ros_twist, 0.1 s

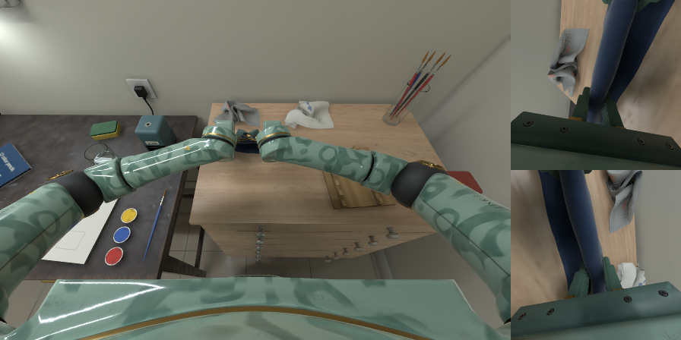R 563 -45 858, 70 0 -71, 71 0 70, 24. L 565 84 860, 71 0 -70, -70 1 -71, 21. Base. Head 0 58. Camera 143 0 1339, 53 0 -85, 0 -100 0

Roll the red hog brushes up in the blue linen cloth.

right_twist: {linear: {x: 0.040, y: 0.000, z: -0.015}, angular: {x: 0.00, y: 0.00, z: 0.00}}
right_gripper: {position: 0.021}
left_twist: {linear: {x: 0.043, y: -0.001, z: -0.010}, angular: {x: 0.00, y: 0.00, z: 0.00}}
left_gripper: {position: 0.018}
cmd_vel: {linear: {x: 0.000, y: 0.000}, angular: {z: 0.00}}
head: {pan: 0.00, tilt: 0.00}
